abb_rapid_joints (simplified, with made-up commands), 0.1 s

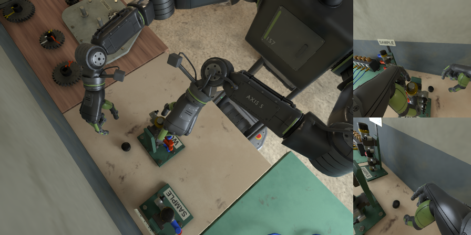R joints 82 29 -75 48 101 -59 -6, 672 -169 113, -15 31 -94, 91 42 -1, 27, tips 15 18 124, 15 76 125, 6 43 74, -10 40 66, -21 39 59. L joints 103 13 -95 95 55 -83 131, 566 -46 207, 29 -41 -86, -82 -57 -1, 27, tips 16 -18 107, 16 -76 108, 6 -43 68, -10 -41 60, -22 -40 54. Torso joints 405. Camera 688 134 796, -27 -26 -93, -78 62 6
T_ROB_R: MoveAbsJ [82.3,29.2,-75.0,48.3,101.4,-59.3,-5.9], v10, fine, tool0;
T_ROB_R: g_MoveTo 26.9;
T_ROB_R: Set_thumb [14.6,17.8,124.1];
T_ROB_R: Set_index [15.0,76.2,125.2];
T_ROB_R: Set_middle [5.9,43.2,74.0];
T_ROB_R: Set_ring [-9.6,39.9,65.6];
T_ROB_R: Set_little [-21.4,39.0,59.4];
T_ROB_L: MoveAbsJ [102.8,13.0,-95.0,94.9,55.3,-82.5,130.8], v10, fine, tool0;
T_ROB_L: g_MoveTo 26.7;
T_ROB_L: Set_thumb [16.0,-17.7,106.7];
T_ROB_L: Set_index [16.1,-75.6,107.8];
T_ROB_L: Set_middle [6.4,-43.2,68.4];
T_ROB_L: Set_ring [-9.8,-41.5,59.6];
T_ROB_L: Set_little [-21.6,-39.6,54.3];
Set_torso [404.5];

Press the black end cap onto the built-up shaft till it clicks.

T_ROB_R: MoveAbsJ [81.6,28.5,-75.4,49.2,100.5,-58.1,-4.5], v40, fine, tool0;
T_ROB_R: g_MoveTo 27.2;
T_ROB_R: Set_thumb [14.7,17.6,124.1];
T_ROB_R: Set_index [14.9,76.3,125.2];
T_ROB_R: Set_middle [6.0,43.1,74.5];
T_ROB_R: Set_ring [-9.7,39.8,65.6];
T_ROB_R: Set_little [-20.7,39.0,59.7];
T_ROB_L: MoveAbsJ [103.9,14.7,-94.6,97.1,56.3,-83.2,130.9], v100, fine, tool0;
T_ROB_L: g_MoveTo 26.4;
T_ROB_L: Set_thumb [16.0,-17.4,107.0];
T_ROB_L: Set_index [15.8,-76.2,107.6];
T_ROB_L: Set_middle [6.3,-43.6,72.4];
T_ROB_L: Set_ring [-9.8,-39.1,63.3];
T_ROB_L: Set_little [-21.5,-39.5,56.3];
